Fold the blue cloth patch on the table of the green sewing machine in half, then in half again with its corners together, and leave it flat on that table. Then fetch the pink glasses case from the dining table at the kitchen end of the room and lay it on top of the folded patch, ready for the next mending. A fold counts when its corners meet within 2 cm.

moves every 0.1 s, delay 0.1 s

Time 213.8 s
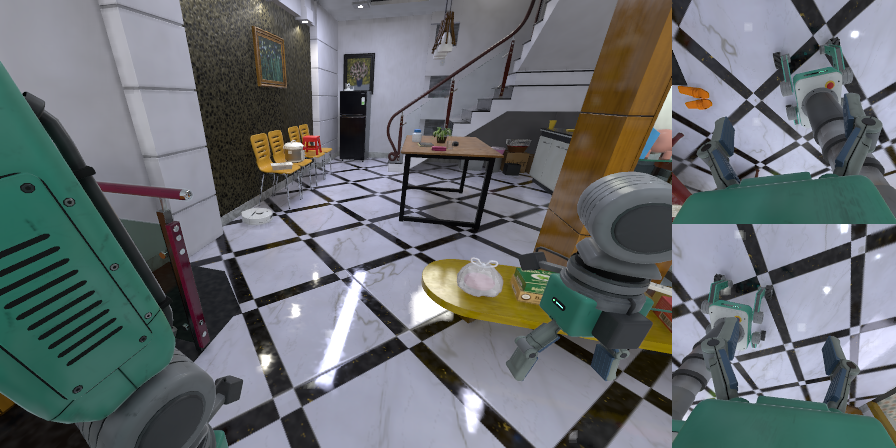C525 R571580311500600500600500500095e638504265 L463605283500600500600500500116e451469263 E500524

B505500500
B510501500
B514502500
B518502500
B523502500
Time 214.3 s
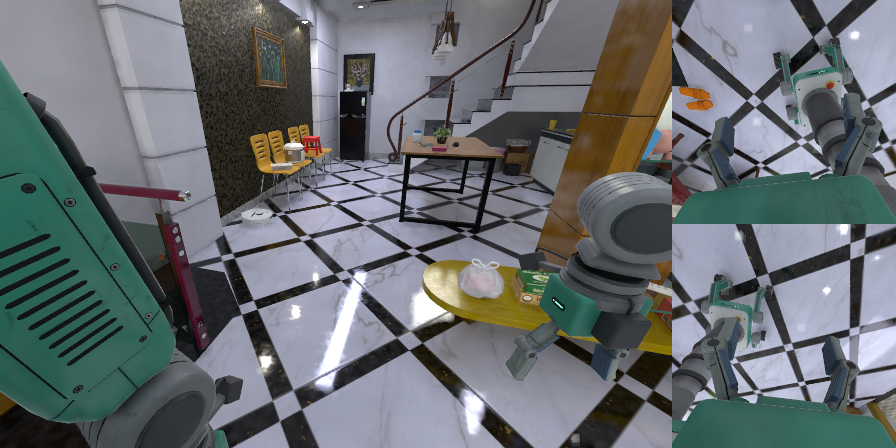C525 R570580311500600500600500500095e638504265 L463605283500600500600500500116e450470264 E500524

B528502500
B532503500
B535504500
B539504500
B544504500
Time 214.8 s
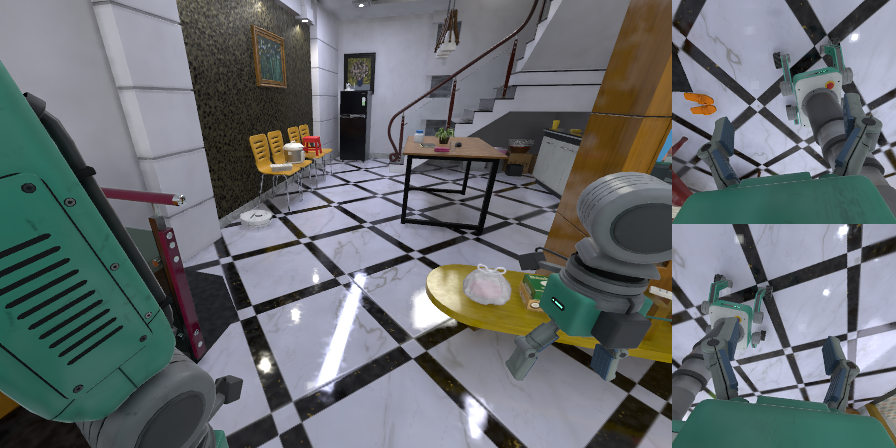C525 R570580311500600500600500500095e638504265 L463605283500600500600500500116e450469264 E500524

B548504500
B550505500
B554505499
B557506499
B560506500
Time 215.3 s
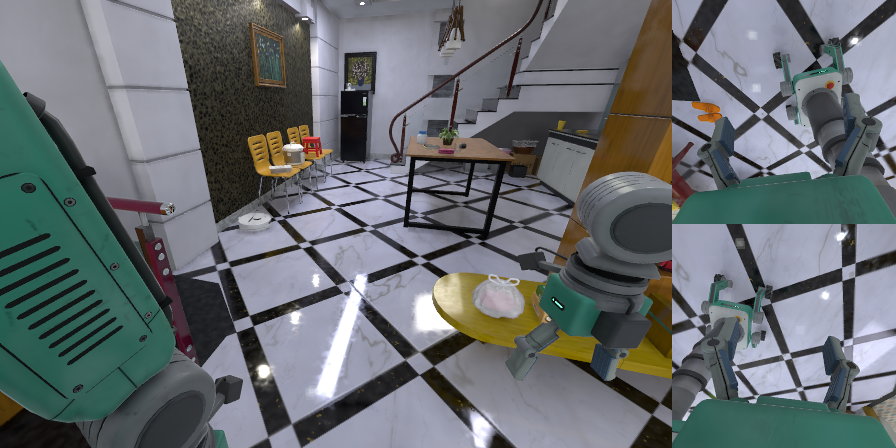C525 R570580311500600500600500500095e638504265 L463605283500600500600500500116e450470264 E500524

B563506500
B566506500
B568507500
B571507500
B573507500
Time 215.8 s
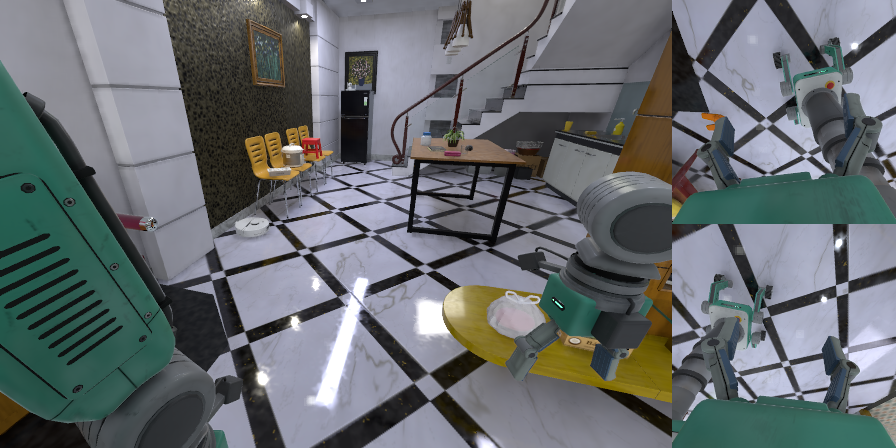C525 R571580311500600500600500500095e638504265 L463605283500600500600500500116e450469264 E500524

B574507500
B575507500
B576507500
B578507500
B578507499
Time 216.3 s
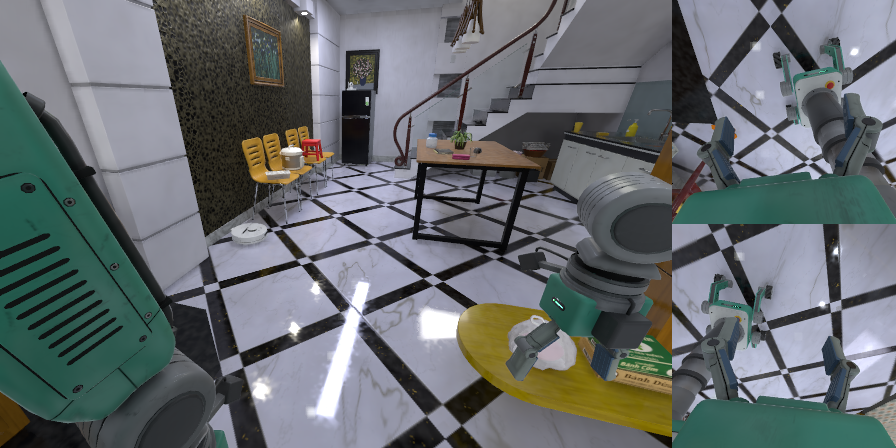C525 R571579311500600500600500500095e638504265 L463605283500600500600500500116e450469264 E500524

B579508499
B578508500
B578508500
B577507500
B577507500
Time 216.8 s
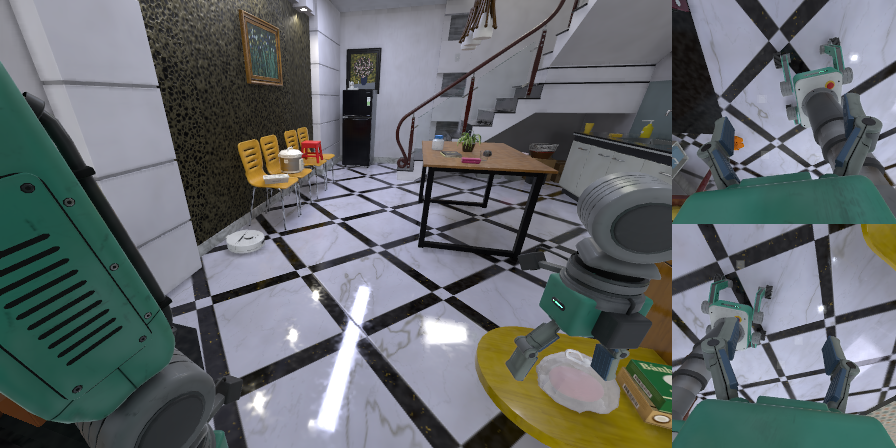C525 R571579311500600500600500500095e638504265 L463605283500600500600500500116e450469263 E500524

B577507500
B576507500
B574507500
B572507500
B569507500
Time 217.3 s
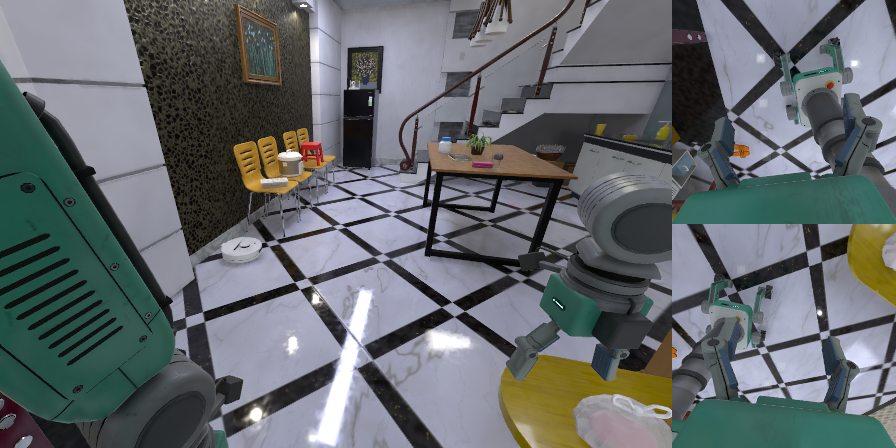C525 R571580311500600500600500500095e638504265 L463605283500600500600500500116e450469263 E500524

B568507500
B565507500
B563506499
B560505499
B557505500
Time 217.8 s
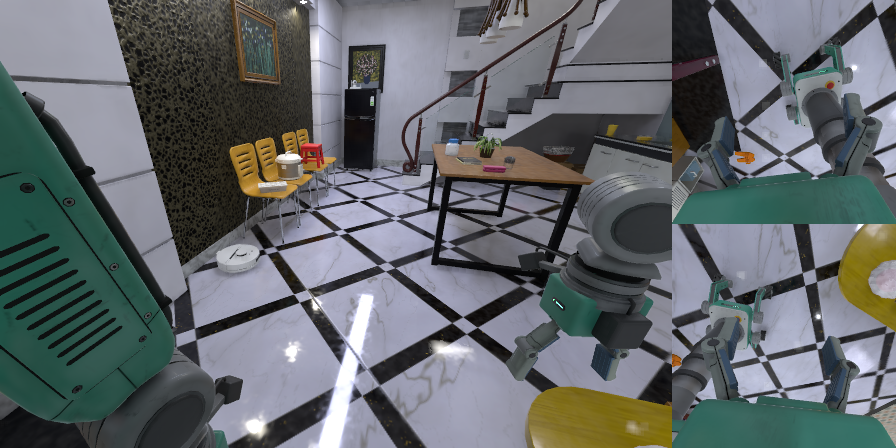C525 R571580311500600500600500500095e638504264 L463605283500600500600500500116e451469263 E500524

B553505500
B550505500
B546505500
B543504500
B539504500
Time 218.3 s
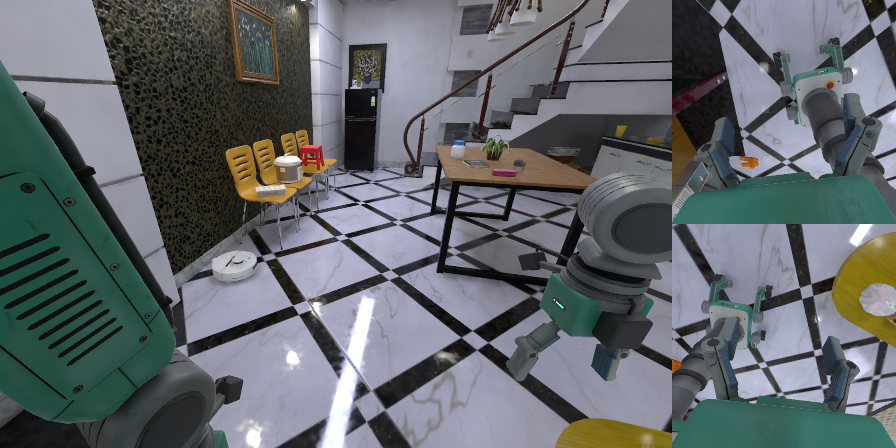C525 R571580311500600500600500500095e638504264 L463605283500600500600500500116e450469263 E500524

B535503500
B530503500
B526502500
B522502500
B517502500
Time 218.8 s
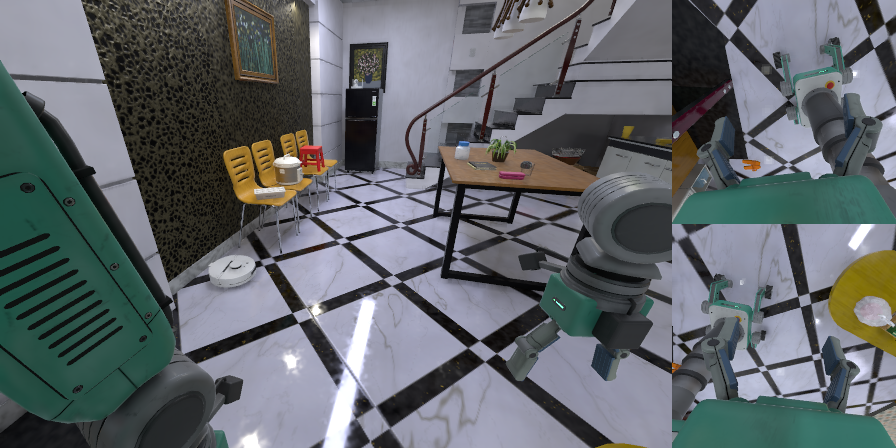C525 R571580311500600500600500500095e638504264 L463605283500600500600500500116e451469263 E500524

B513502500
B508501500
hold
B503500499
B506500498
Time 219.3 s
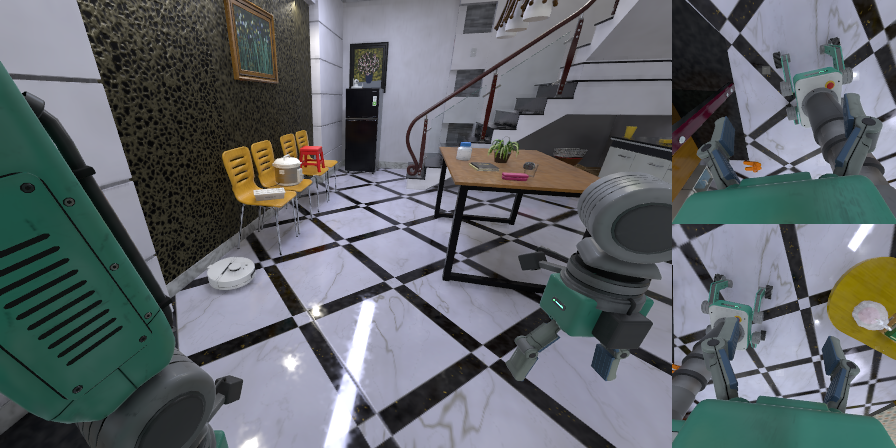C525 R571580311500600500600500500095e638504264 L463605283500600500600500500116e451469263 E500524

B512500497
B517500496
B523500494
B528500492
B533500491
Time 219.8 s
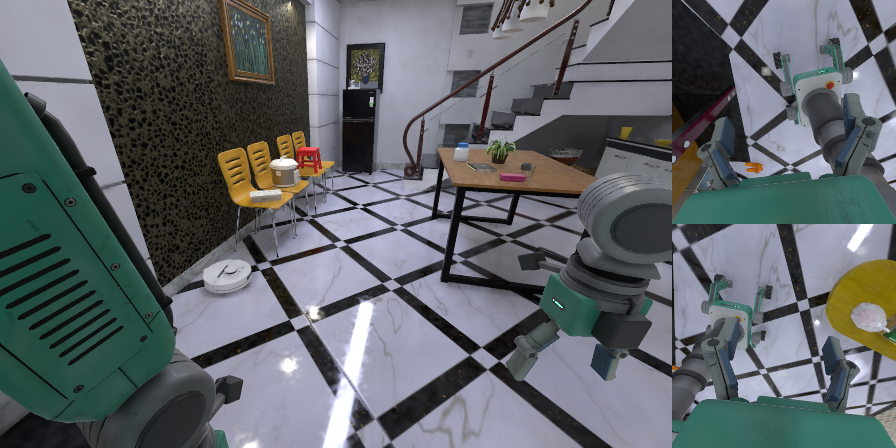C525 R571580311500600500600500500095e638504265 L463605283500600500600500500116e451470264 E500524

B538499490
B544499488
B548499487
B552500486
B556499485
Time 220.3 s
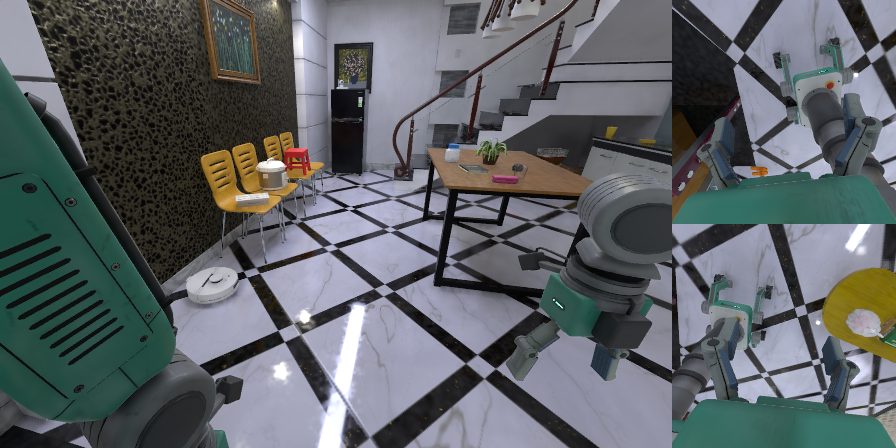C525 R571580311500600500600500500095e638504265 L463605283500600500600500500116e451470264 E500524

B560499484
B562499483
B565499482
B569499481
B572499481
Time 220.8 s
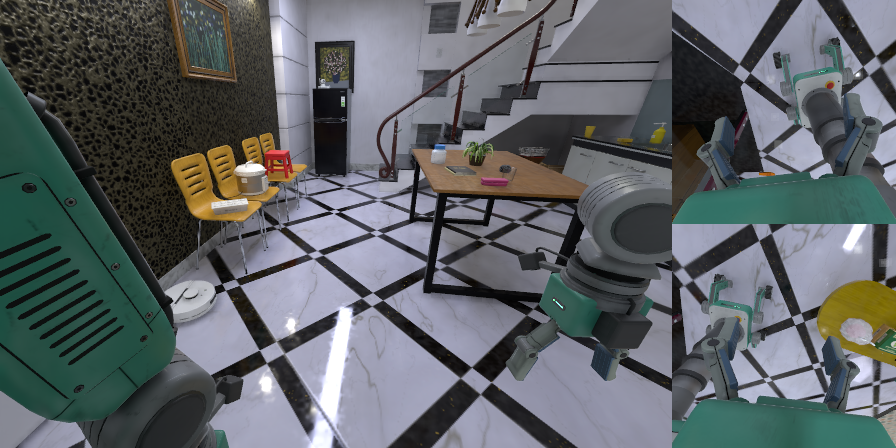C525 R571579311500600500600500500095e638504265 L463605283500600500600500500116e451470264 E500524

B573499480
B575499480
B576499480
B577498479
B578498479
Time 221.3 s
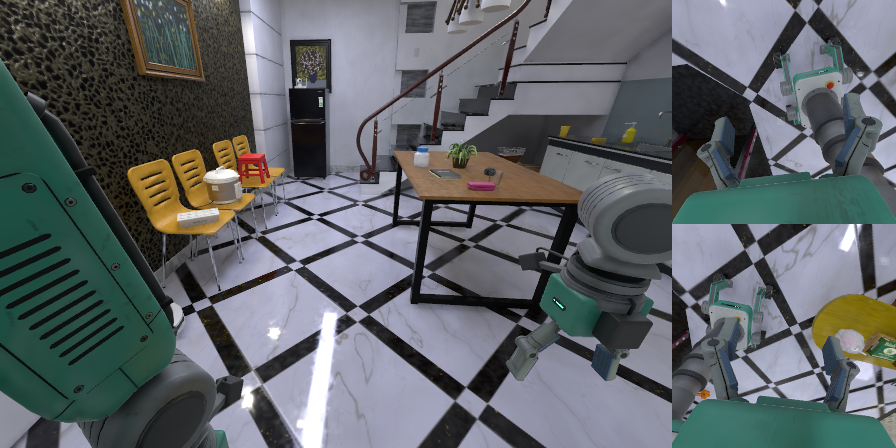C525 R571579311500600500600500500095e638504265 L463605283500600500600500500116e451469263 E500524

B578498479
B578499479
B577499479
B576499479
B574498480
